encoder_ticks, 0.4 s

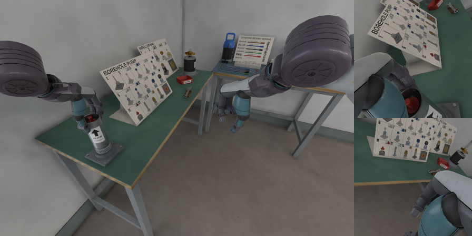R joints 129 59 -82 132 -107 73 -129, 617 -125 211, -1 1 -100, 90 43 0, 16, tips 21 33 153, 23 84 155, 9 54 93. L joints -1 110 35 129 68 -61 65, 643 340 168, 0 2 -100, -100 -7 0, 50, tips 22 -22 153, 34 -93 155, 9 -91 154. Torso joints 330. Base. Camera 253 6 493, 80 6 -60, 7 -100 0
3520,2721,1119,3545,835,2879,577,16,21,33,153,23,84,155,9,54,93,2040,3294,2449,3519,2817,1355,2791,50,22,-22,153,34,-93,155,9,-91,154,330,0,0,2048

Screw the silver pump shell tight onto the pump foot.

3521,2720,1119,3546,835,2880,578,15,21,33,153,23,83,155,9,54,93,2051,3235,2438,3446,3077,1506,2221,35,22,-40,150,32,-79,153,9,-80,151,330,0,0,2048
